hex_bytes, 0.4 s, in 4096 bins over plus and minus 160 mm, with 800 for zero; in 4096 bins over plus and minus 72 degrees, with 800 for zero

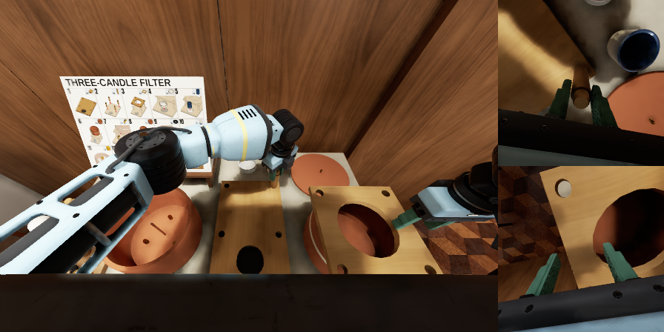R 378 375 137, 0 100 0, -100 0 1, 65. L 97 478 351, 1 100 0, 77 -1 64, 29. Base. Head 0 51. Camera 556, 0 78 63, 100 0 0

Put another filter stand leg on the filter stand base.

80080080080080080069E8018017DC8008008009F0800800800800800
